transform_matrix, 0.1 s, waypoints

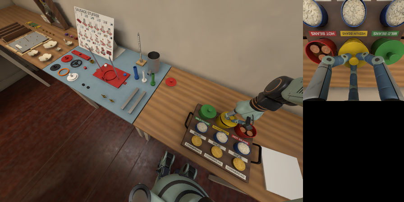R 399 -37 99, -1 0 -100, 51 86 0, 13, tips 0 -14 145, 13 8 145, -13 8 145. Base. Camera 33 242 613, 42 24 -88, 50 -87 0
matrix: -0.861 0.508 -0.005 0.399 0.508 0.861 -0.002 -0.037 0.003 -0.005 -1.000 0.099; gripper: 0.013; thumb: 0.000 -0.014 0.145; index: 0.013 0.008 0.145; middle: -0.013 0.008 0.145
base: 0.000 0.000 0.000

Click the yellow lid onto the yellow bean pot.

matrix: -0.861 0.509 -0.009 0.398 0.509 0.861 0.006 -0.038 0.011 0.000 -1.000 0.085; gripper: 0.000; thumb: 0.000 -0.004 0.141; index: -0.001 0.000 0.138; middle: 0.000 -0.001 0.138
base: 0.000 0.001 0.000
